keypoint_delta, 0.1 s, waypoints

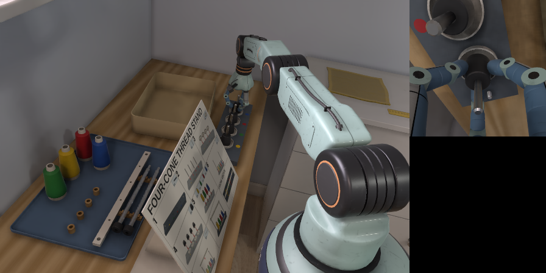R 202 695 1113, 1 100 2, -45 -1 89, 28, tips 0 -21 146, 19 11 146, -20 11 146. Base. Camera 751, 6 61 79, 99 -10 0

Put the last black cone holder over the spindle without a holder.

R500500500502500496498500504t500498500i502502500m498502500 B499500500
